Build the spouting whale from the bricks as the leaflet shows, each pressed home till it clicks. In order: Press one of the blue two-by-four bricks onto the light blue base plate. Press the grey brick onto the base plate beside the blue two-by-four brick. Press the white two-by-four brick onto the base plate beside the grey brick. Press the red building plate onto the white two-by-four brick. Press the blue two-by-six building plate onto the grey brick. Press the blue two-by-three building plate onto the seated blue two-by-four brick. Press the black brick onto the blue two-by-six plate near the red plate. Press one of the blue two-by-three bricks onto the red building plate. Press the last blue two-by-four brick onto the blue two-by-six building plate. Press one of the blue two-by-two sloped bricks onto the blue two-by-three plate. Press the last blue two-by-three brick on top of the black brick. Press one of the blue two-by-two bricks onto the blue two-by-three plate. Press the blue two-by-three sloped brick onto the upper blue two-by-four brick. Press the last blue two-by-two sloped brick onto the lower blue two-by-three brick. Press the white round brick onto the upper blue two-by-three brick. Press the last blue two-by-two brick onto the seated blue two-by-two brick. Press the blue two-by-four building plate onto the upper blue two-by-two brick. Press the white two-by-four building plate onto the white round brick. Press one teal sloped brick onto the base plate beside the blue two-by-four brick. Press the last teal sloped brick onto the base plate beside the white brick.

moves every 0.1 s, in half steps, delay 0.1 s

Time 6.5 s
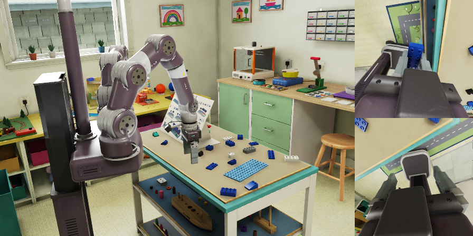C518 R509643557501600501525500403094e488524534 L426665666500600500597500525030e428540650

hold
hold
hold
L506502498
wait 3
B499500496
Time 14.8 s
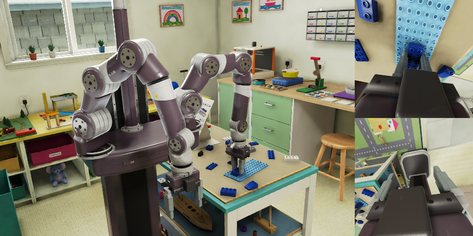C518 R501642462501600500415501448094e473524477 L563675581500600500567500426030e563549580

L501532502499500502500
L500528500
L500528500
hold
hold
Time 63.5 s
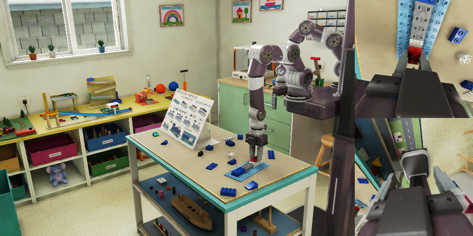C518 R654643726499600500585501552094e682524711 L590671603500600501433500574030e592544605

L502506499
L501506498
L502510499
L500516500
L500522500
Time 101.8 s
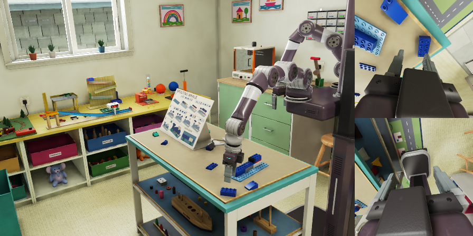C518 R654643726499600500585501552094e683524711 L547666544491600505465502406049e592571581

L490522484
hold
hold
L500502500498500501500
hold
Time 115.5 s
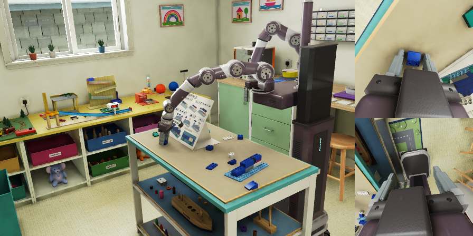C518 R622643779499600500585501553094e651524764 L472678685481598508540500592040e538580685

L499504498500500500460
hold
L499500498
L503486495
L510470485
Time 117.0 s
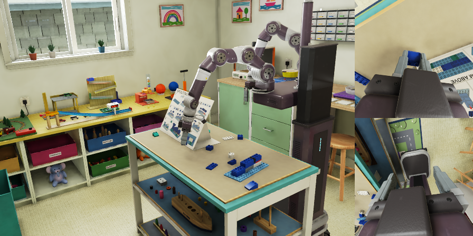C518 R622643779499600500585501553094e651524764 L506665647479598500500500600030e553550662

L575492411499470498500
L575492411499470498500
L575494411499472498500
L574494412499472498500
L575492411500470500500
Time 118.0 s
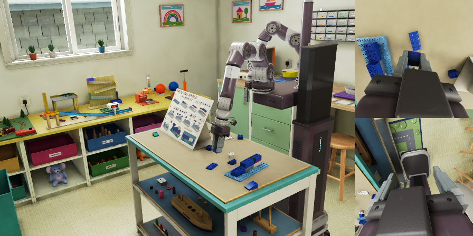C518 R622643779499600500585501553094e651524764 L547658602481598490449499586030e578543637

L574498412498470499500
L569506417499474498500
L560522430499482498500
L546536446
L526544466498496499500
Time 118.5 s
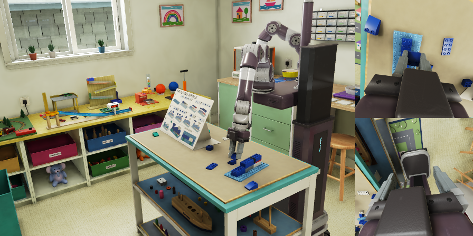C518 R622642779499600500585501553094e651524764 L564661583484598487434500575030e588548627

L512544482
L502530493
L499514498500500500500
hold
hold
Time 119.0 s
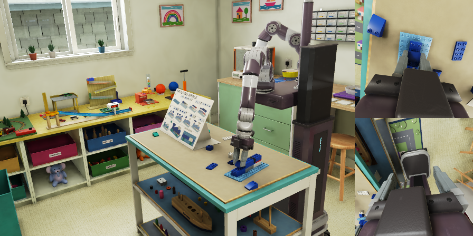C518 R622642779499600500585501553094e651524764 L566666581485598486434500575030e589553625

L502506506
L507510511502500499500
L507510511
L503510505
L501512502
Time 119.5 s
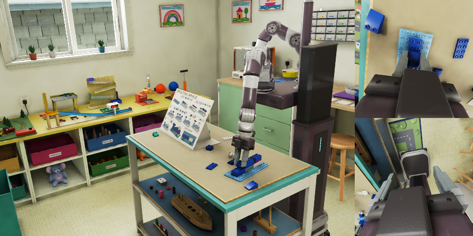C518 R622642779499600500585501553094e651524764 L567668583485598487434500575030e589553625

L500512500
L500510500
L498508501
L498512501
L498516501
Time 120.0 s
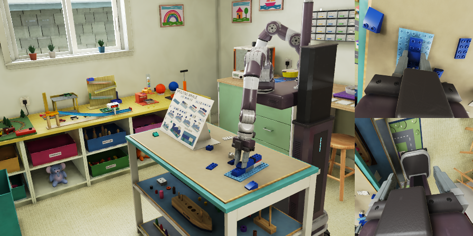C518 R622642779499600500585501553094e651524764 L567669583485598487433500575030e589555625

L498524501
L498530501
L498526501
hold
hold
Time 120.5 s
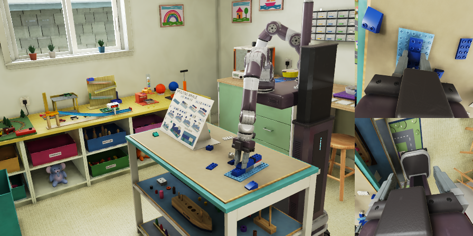C518 R623643779499600500585501553094e651524764 L567670583484598486433500575030e589556624

L498514501
L498504501500500500512
L498502501
hold
hold
L498498501
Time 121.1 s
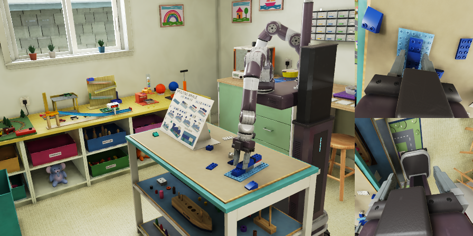C518 R622642779499600500585501553094e651524764 L567670583484598486433500575042e589555625

L498484499
L498466501
L497440513
L497424534
L494436564
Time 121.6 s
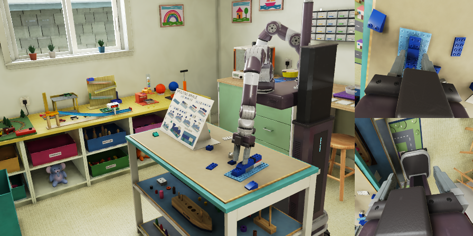C518 R622642779499600500585501553094e651524764 L567660584484598486433500575042e590544629

L493460589502500499506
L493482603502504499500
L493496612503508497500
L496502615509516487500
L498504616515524479500
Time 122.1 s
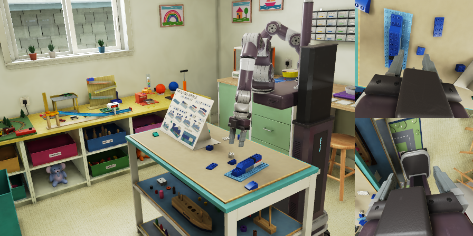C518 R622642779499600500585501553094e651524764 L566651610485598487436500577048e587531643

Re502500499 L498504616517526479500e453474527
L496504615514528482500
L496502615509528487500
L495502613504528493500
L493502614503528497500
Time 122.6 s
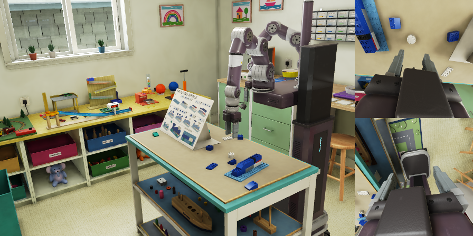C518 R622643779499600500585501553094e651524764 L565650643499600499459501591048e577526655

L493502614502528499500
L493502612502528499500e485494583
Re500498500 L491502612501528498500e493498591
Re495496503 L489504613501528498500e501500597
Re493496504 L484506610500528500500e503502596
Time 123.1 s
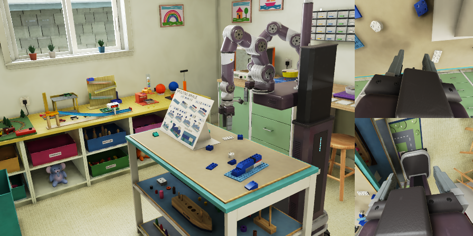C518 R622642779499600500585501553094e651524764 L563650670500600500481500598048e571525676

Re497500503 L482510610500528500500e505508594
Re499498502 L478510610500528500500e507510594
Re499498502 L475514608499528498500e507514589
L471516609500528500500e503516586
L470518610500528500500e495520582
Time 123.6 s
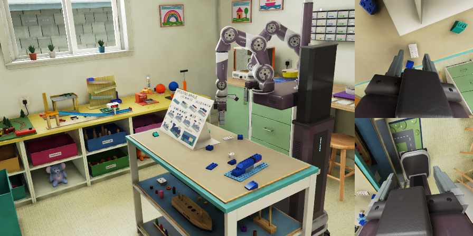C518 R622643779499600500585501553094e650523764 L558653698500600499507501600048e570528699

L469522608502528499500
L467524606502528499500
L464524605502528501500
L460524606504528501500
L460524604504530501500
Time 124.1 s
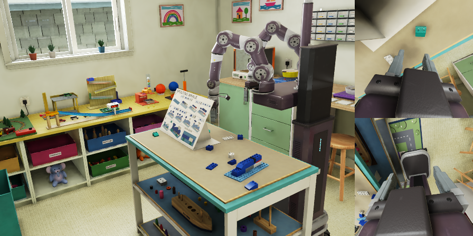C518 R622643779499600500585501553094e650524764 L549658726499600498532502595048e568536718

L460524604502530501500
L460524604502528501500
L462524604504528501500
L462524604504528499500
L462524604502526499500
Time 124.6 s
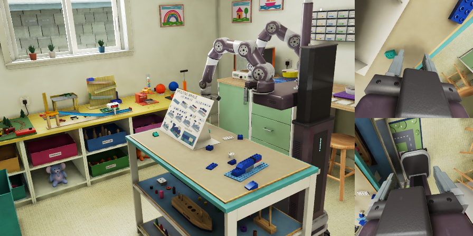C518 R622643779499600500585501553094e650524764 L538664753499600500555501583048e565548733

L462524604499522498500
L461522602500514500500
L462522595
L470518574
L480512549
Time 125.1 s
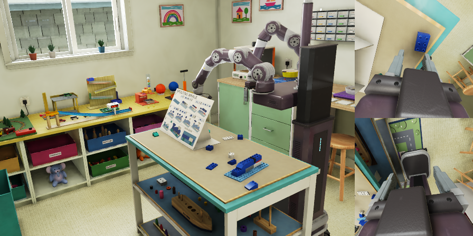C518 R622643779499600500585501553094e650524764 L528669779500600499566501576048e564566745

L490508523
L496506507502500499500
hold
hold
L504502493
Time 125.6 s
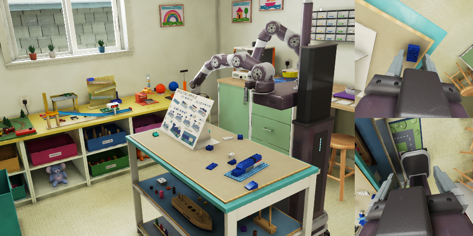C518 R622643779499600500585501553094e650524764 L526670784500600500566500576048e564569746

L507502488
L506502490
hold
hold
hold
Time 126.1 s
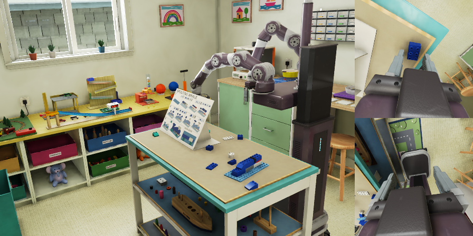C518 R622643779499600500585501553094e650524764 L528670783500600500566500576048e564568745

L499508496
L501518496
L501528496
L499534498
L499532498502498501500
L499524498502498501460
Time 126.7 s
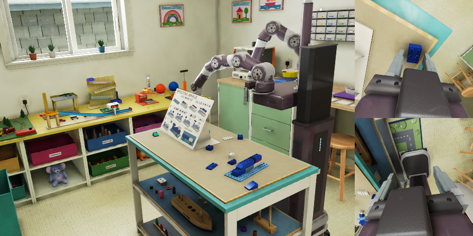C518 R622643779499600500585501553094e650524764 L528676782500600500565500576048e563573746

L499512498500500500460
L498504499500500500460
L499502498500500500490
L501498496500500500490
L500484492500500500490
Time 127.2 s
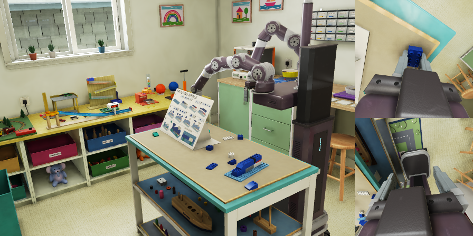C518 R622643779499600500585501553094e650524764 L528678782500600500565500576030e563574746

L501468481500496500500
L503458451500484500500
L507454419500470500500
L510460398499460498500
L511470389499456498500
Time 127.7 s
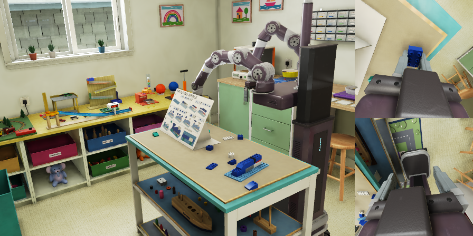C518 R622643779499600500585501553094e650524764 L529668770499600501553500585030e563556738

L511476387498456499500
L510480392498458499500
L508484413498470499500
L507490440499484498500
L502496470
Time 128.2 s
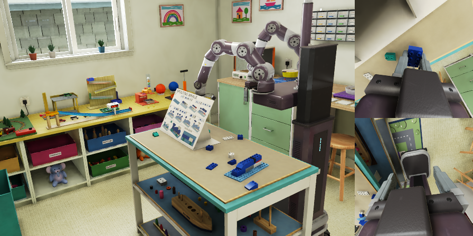C518 R622643779499600500585501553094e650524764 L532662745499600501522500598030e562544725

hold
L499502496
hold
B499500500
B494500500
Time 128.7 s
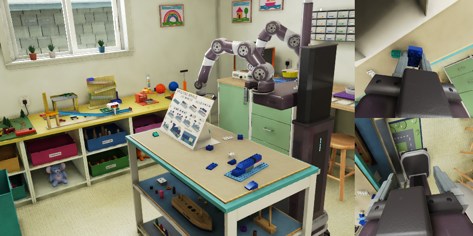C518 R622643779499600500585501553094e650524764 L533662742500600500520500598030e562544724

B484500500
B473500500
B462500500
B452501500
B444501500
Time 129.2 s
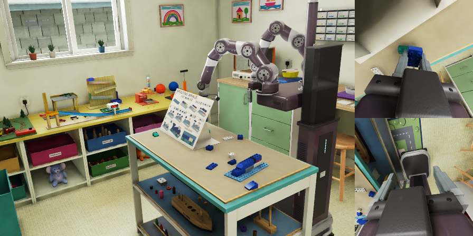C518 R629643768499600500585501553094e659524750 L540662731500600500520500598030e571544710

B439500500
L499502498 B435500500
B433500499
B433501499
B436501500
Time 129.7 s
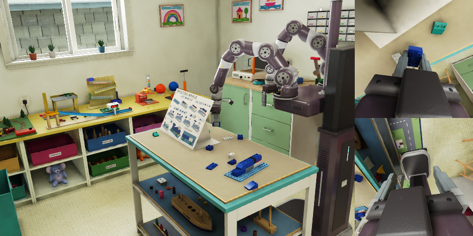C518 R649643736499600500585501553094e677524721 L560662699500600500521500598030e589544681

B440501500
B446500500
B453500500
B462500500
B473500500
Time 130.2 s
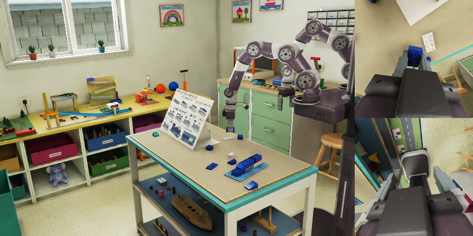C518 R663642714499600500585501553094e692524698 L573661677500600500521500598030e603544658

B485500500
hold
hold
hold
hold
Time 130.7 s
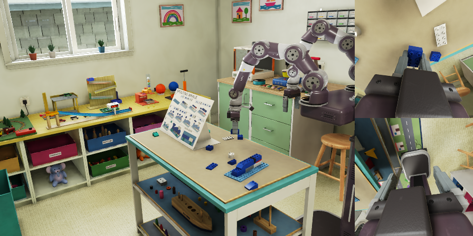C518 R665643709499600500585501553094e694524695 L576662673500600500521500598030e605544654

hold
L501502481500498500500
L502500460500494500500
L505498432500480500500
L508496409500468500500
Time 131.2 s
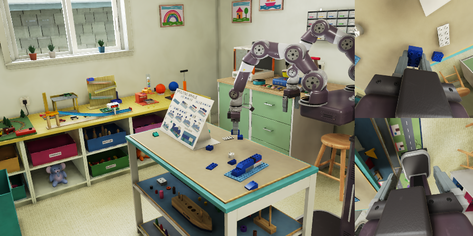C518 R666643709499600500585501553094e693524695 L576661667500600501517500599030e605542650

L511496394500460500500
L511498389499458498500
L510498392498458499500
L510498392498458499500
L510496390498458501500
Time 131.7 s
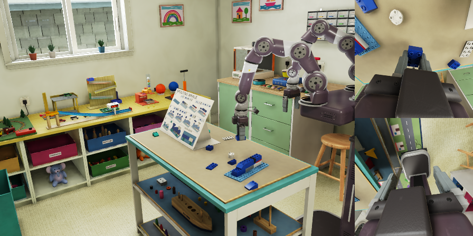C518 R666643709499600500585501553094e693524695 L580660640500600501480499598030e603537632

L510496390498458501500
L511496389498458499500
L510498390498458499500
L510504392498460499500
L510510398498464501500
